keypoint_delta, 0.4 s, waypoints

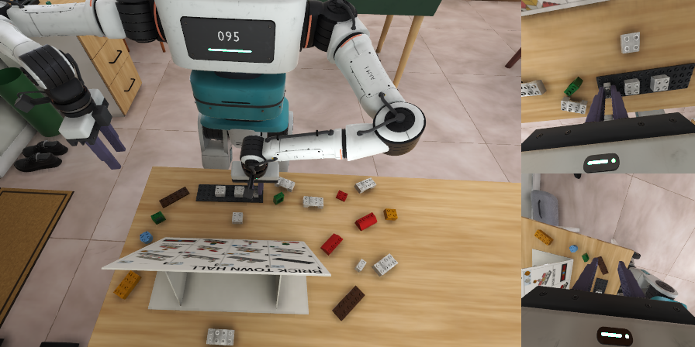R -379 524 408, 0 100 0, -10 0 100, 48. L -10 712 414, 1 99 16, -100 1 2, 14. Base. Camera 741, 1 83 56, 100 -1 0

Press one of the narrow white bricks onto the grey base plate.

R500500500 L500503500489500501511500500
